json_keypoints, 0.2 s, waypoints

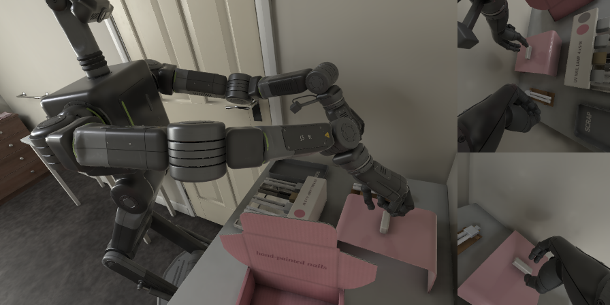R 684 -155 932, 0 0 -100, 94 -33 0, 30, tips 15 24 124, 24 69 125, 6 69 126, -10 39 62, -21 39 56. L 639 79 964, 9 39 -91, -47 83 31, 0, tips 15 -41 124, 21 -51 126, 4 -49 125, -12 -51 122, -27 -53 110. Base. Camera 491 -612 1431, -25 81 -54, 96 16 -22
{"right": {"points": [683.6, -154.7, 1051.9, 660.1, -146.7, 931.8, 707.2, -163.3, 931.9], "thumb": [14.7, 24.3, 124.4], "index": [23.6, 68.9, 125.2], "middle": [6.4, 69.5, 125.5], "ring": [-9.9, 39.5, 62.4], "little": [-21.3, 39.1, 56.3]}, "left": {"points": [627.5, 31.4, 1074.1, 633.9, 87.0, 967.4, 643.2, 70.4, 961.2], "thumb": [14.6, -40.6, 124.1], "index": [20.9, -50.8, 125.5], "middle": [4.3, -49.5, 125.2], "ring": [-12.2, -50.9, 121.7], "little": [-27.1, -53.2, 109.5]}, "base": [0.0, 0.0, 0.000]}

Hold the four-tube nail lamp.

{"right": {"points": [668.1, -155.1, 1058.2, 643.3, -151.5, 938.2, 693.0, -159.6, 938.3], "thumb": [14.9, 23.9, 124.4], "index": [23.5, 69.4, 125.2], "middle": [6.4, 69.6, 125.5], "ring": [-9.9, 40.2, 64.3], "little": [-21.4, 39.1, 57.7]}, "left": {"points": [627.5, 31.0, 1074.0, 633.7, 86.8, 967.5, 643.2, 69.9, 961.2], "thumb": [15.0, -44.0, 123.0], "index": [21.1, -48.1, 124.4], "middle": [4.3, -49.1, 125.0], "ring": [-12.2, -50.8, 121.7], "little": [-27.0, -53.2, 109.5]}, "base": [0.1, 0.2, 0.000]}
